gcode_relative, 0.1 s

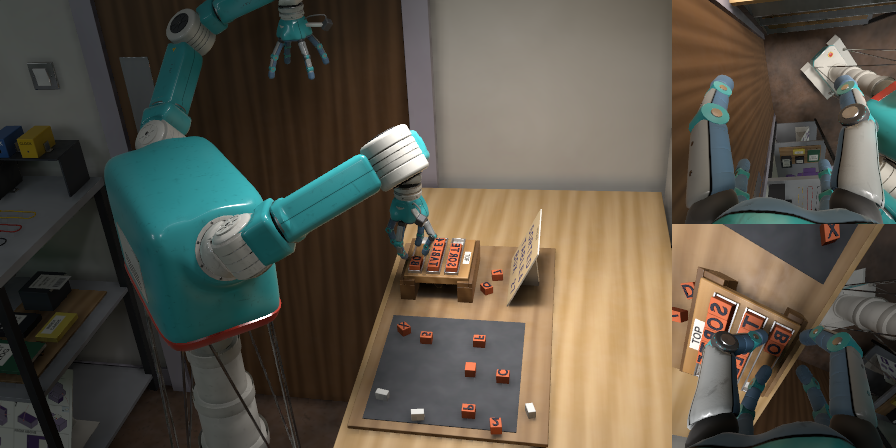R 443 -167 124, -4 -6 -100, -53 85 -3, 48, tips 0 -32 123, 31 0 123, 0 29 122, -30 0 122. L 420 301 419, 0 0 -100, 0 -100 0, 126, tips 0 73 123, 73 0 123, 0 -73 123, -73 0 123. Base. Camera -295 -1533 1092, 33 80 -50, 89 -44 -11

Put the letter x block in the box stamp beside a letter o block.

T1 G91 G1 X-13.6 Y-13.3 Z-2.3 A1.3 B0.4 C11.6 S51.2
T1 M100 (ring) -1.3 0.0 0.6
